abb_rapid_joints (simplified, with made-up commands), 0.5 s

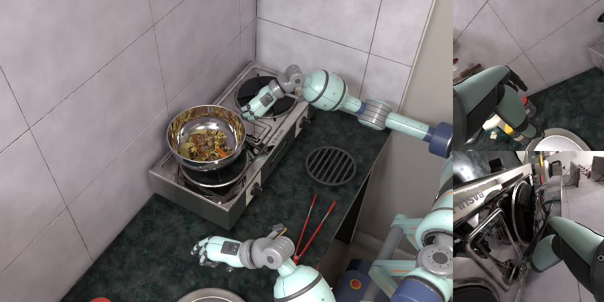R joints 82 8 -39 55 64 -69 -73, 774 -31 195, 70 1 -72, 0 100 1, 0, tips 15 39 123, 17 51 124, 6 44 67, -10 41 59. L joints 83 82 -48 103 -115 75 -148, 544 520 269, 35 9 -93, -90 -24 -36, 57, tips 15 3 124, 15 -96 126, 6 -44 74, -10 -40 66. Torso joints 253. Camera 155 1006 1382, 37 -55 -75, -85 -53 -3
T_ROB_R: MoveAbsJ [81.9,8.0,-38.9,55.0,63.7,-68.5,-73.3], v10, fine, tool0;
T_ROB_R: g_MoveTo 0.0;
T_ROB_R: Set_thumb [14.9,39.4,123.1];
T_ROB_R: Set_index [16.8,51.1,124.3];
T_ROB_R: Set_middle [6.1,43.7,67.3];
T_ROB_R: Set_ring [-9.8,41.1,59.0];
T_ROB_L: MoveAbsJ [83.4,81.9,-48.1,103.3,-115.2,74.7,-147.7], v10, fine, tool0;
T_ROB_L: g_MoveTo 57.2;
T_ROB_L: Set_thumb [15.0,2.6,124.4];
T_ROB_L: Set_index [14.8,-95.6,125.5];
T_ROB_L: Set_middle [6.2,-43.7,74.2];
T_ROB_L: Set_ring [-9.6,-40.3,66.2];
Set_torso [253.3];

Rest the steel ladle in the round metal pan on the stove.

T_ROB_R: MoveAbsJ [86.5,8.3,-37.9,56.3,63.4,-71.6,-71.8], v150, fine, tool0;
T_ROB_R: g_MoveTo 0.3;
T_ROB_R: Set_thumb [14.8,40.9,124.2];
T_ROB_R: Set_index [16.8,51.0,125.2];
T_ROB_R: Set_middle [6.1,43.7,74.6];
T_ROB_R: Set_ring [-9.8,40.3,65.7];
T_ROB_L: MoveAbsJ [83.3,81.9,-48.2,103.2,-115.3,74.7,-147.7], v10, fine, tool0;
T_ROB_L: g_MoveTo 57.0;
T_ROB_L: Set_thumb [15.1,2.5,124.4];
T_ROB_L: Set_index [14.9,-95.7,125.7];
T_ROB_L: Set_ring [-9.7,-40.3,66.3];
